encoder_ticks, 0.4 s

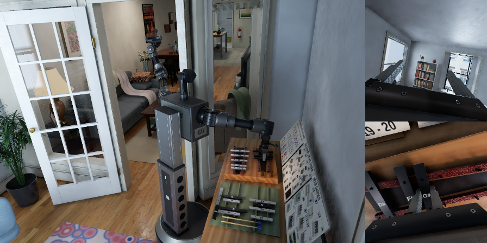R joints 75 47 -100 81 -67 -7 -2, 537 -408 69, 0 0 -100, -81 -58 0, 21. L joints 125 50 -5 55 -59 81 140, 176 491 1027, -63 -71 33, -75 66 -3, 110. Torso joints 804. Base. Camera -1086 -1409 1241, 57 71 -40, 76 -64 -6
2899,2587,910,2974,1288,1963,2022,21,3472,2622,1995,2671,1380,2965,3638,110,804,0,0,2048

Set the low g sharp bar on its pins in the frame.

2897,2586,911,2972,1290,1963,2022,36,3471,2622,1994,2671,1380,2965,3638,110,804,0,0,2048
